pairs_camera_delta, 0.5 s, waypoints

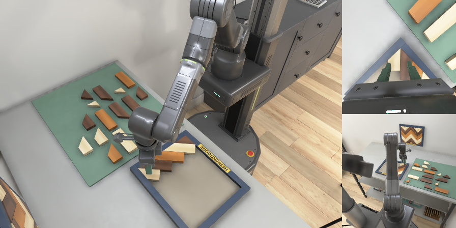R -74 172 908, 0 67 75, -2 -75 67, 44. Base. Camera 855, 0 -67 -74

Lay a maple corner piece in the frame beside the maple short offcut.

position x=-47 y=-99 z=+75 rotation rx=-0.2 ry=-30.1 rz=-33.9
